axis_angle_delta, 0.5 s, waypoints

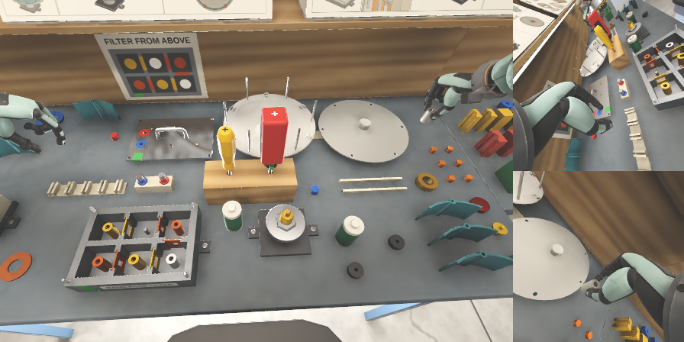R 566 -418 973, 3 0 -100, 99 10 3, 5, tips 13 26 105, 13 51 105, 6 38 53. L 459 344 1018, 0 0 -100, -45 89 0, 13, tips 13 -22 104, 13 -58 105, 6 -36 62. Base. Head -3 46. Camera 143 -4 1349, 59 -3 -81, -5 -100 1

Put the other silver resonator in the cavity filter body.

right position: -8.8 14.7 10.3; rotation: 0.00 0.10 0.99 10.1; gripper: 0.0; thumb: 0.1 1.1 -0.3; index: 0.2 -1.0 -0.4; middle: 0.0 0.0 0.0
left position: 0.0 0.0 0.0; gripper: 1.3; thumb: 0.0 0.0 0.0; index: 0.0 0.0 0.0; middle: 0.0 0.0 -0.1
base: 0.0 0.0 0.0
